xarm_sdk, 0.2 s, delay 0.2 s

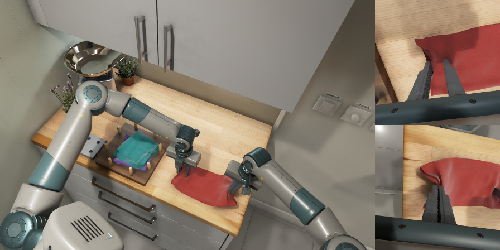R 542 -255 72, 1 14 -99, 0 99 14, 2. L 551 -40 17, 0 -3 -100, -2 -100 3, 27. Base. Camera 17 -230 1092, 57 20 -79, 41 -91 6
right.set_servo_cartesian([542.3, -255.4, 72.0, 171.8, 0.7, 180.0])
right.set_gripper_position(13)
left.set_servo_cartesian([550.9, -40.2, 17.0, 178.2, 0.1, -1.4])
left.set_gripper_position(178)
base.move(0.0, 0.0, 0.0)

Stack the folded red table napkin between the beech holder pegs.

right.set_servo_cartesian([542.2, -255.4, 72.0, 171.8, 0.7, 180.0])
right.set_gripper_position(0)
left.set_servo_cartesian([550.5, -39.5, 11.3, 178.3, 0.1, -1.4])
